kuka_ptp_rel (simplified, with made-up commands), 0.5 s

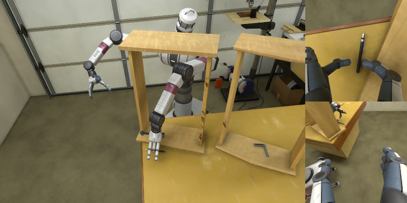R joints 123 48 22 69 16 -59 -13, 635 -342 180, 30 78 -55, 92 -40 -6, 126, tips 0 -75 145, 23 74 147, 0 74 147, -23 74 147. L joints 114 -1 -2 62 4 -39 30, 697 245 40, 19 0 -98, -83 -54 -16, 25, tips 0 23 129, 23 -101 131, 0 -19 130, -23 -103 129. Torso joints 240. Camera 1290 853 1137, -54 -54 -64, -66 75 -7

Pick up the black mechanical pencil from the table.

R: PTP_REL {A1 0.14, A2 0.10, A3 -0.06, A4 0.17, A5 -0.05, A6 0.06, A7 -0.02}
L: PTP_REL {A1 -9.58, A2 0.67, A3 -0.02, A4 -18.73, A5 -0.73, A6 -18.08, A7 -0.91}
L: GRIP(19.1)
L: SET_thumb({thumb_x 0.0, thumb_y -2.0, thumb_z -0.5})
L: SET_index({index_x 0.0, index_y -0.3, index_z -0.3})
L: SET_middle({middle_x 0.0, middle_y 0.5, middle_z 0.4})
L: SET_ring({ring_x 0.0, ring_y 0.7, ring_z 0.1})
